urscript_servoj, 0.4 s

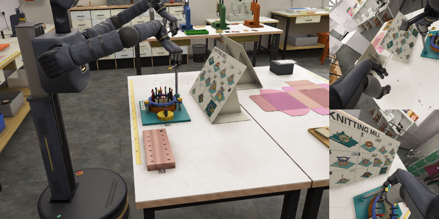R joints 107 -8 -97 67 72 -103 108, 582 69 208, 2 -5 -100, 78 -63 5, 0, tips 15 37 125, 16 56 126, 7 45 63, -10 43 56, -22 42 51. L joints 114 68 -86 89 100 -79 -2, 550 376 317, 0 0 -100, -91 42 0, 25, tips 15 -27 124, 24 -67 126, 6 -67 125, -10 -40 66, -22 -39 59. Torso joints 633. Base. Camera 576 -1403 629, -4 91 -41, 100 3 -3
servoj([1.8606, -0.1404, -1.7015, 1.1704, 1.2564, -1.8059, 1.8887]) # right
rq_move(255) # right
set_thumb([0.015, 0.037, 0.125]) # right
set_index([0.016, 0.056, 0.126]) # right
set_middle([0.007, 0.045, 0.063]) # right
set_ring([-0.010, 0.043, 0.056]) # right
set_little([-0.022, 0.042, 0.051]) # right
servoj([1.9856, 1.1870, -1.5004, 1.5483, 1.7478, -1.3810, -0.0305]) # left
rq_move(188) # left
set_thumb([0.015, -0.027, 0.124]) # left
set_index([0.024, -0.067, 0.126]) # left
set_middle([0.006, -0.067, 0.125]) # left
set_ring([-0.010, -0.040, 0.066]) # left
set_little([-0.022, -0.039, 0.059]) # left
set_torso([0.633])
set_base([0.000, 0.000, 0.0000])

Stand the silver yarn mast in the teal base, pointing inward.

servoj([1.8399, -0.1446, -1.7106, 1.1719, 1.2445, -1.7962, 1.9006]) # right
rq_move(254) # right
set_thumb([0.020, 0.073, 0.107]) # right
set_index([0.023, 0.021, 0.106]) # right
set_middle([0.007, 0.044, 0.063]) # right
set_little([-0.021, 0.041, 0.052]) # right
servoj([1.9848, 1.1854, -1.5008, 1.5458, 1.7478, -1.3807, -0.0314]) # left
rq_move(187) # left
set_index([0.024, -0.068, 0.126]) # left
set_little([-0.021, -0.039, 0.059]) # left
set_base([0.000, 0.000, 0.0002])
